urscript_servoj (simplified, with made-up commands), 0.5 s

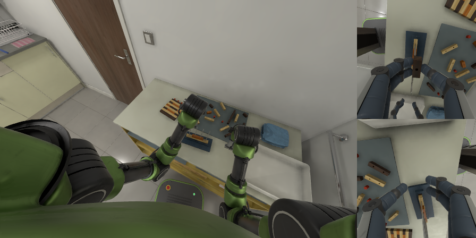R joints -4 -7 140 -12 -95 -166, 418 -219 155, 0 1 -100, -97 26 0, 34, tips 0 -26 146, 12 25 147, -12 25 147. L joints -34 16 128 -17 -105 -164, 462 1 229, 1 -1 -100, 99 -13 1, 11, tips 0 15 145, 12 -13 147, -12 -13 147. Torso joints 678. Base. Camera 101 14 801, 53 11 -84, 21 -98 0
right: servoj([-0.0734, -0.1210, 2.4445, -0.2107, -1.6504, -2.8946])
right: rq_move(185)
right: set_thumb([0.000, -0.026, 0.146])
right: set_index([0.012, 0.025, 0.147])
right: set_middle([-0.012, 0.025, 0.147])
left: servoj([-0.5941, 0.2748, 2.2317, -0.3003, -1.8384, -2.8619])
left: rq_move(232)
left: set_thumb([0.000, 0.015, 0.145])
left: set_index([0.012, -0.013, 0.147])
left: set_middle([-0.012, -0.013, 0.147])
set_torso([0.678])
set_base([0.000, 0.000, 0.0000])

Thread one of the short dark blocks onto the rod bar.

right: servoj([-0.0743, -0.1206, 2.4438, -0.2119, -1.6501, -2.8943])
right: set_index([0.012, 0.026, 0.147])
left: servoj([-0.5871, 0.2216, 2.2891, -0.2907, -1.8506, -2.8768])
left: rq_move(255)
left: set_thumb([0.000, 0.010, 0.143])
left: set_index([0.012, -0.009, 0.145])
left: set_middle([-0.012, -0.009, 0.146])
set_base([0.000, 0.000, -0.0005])
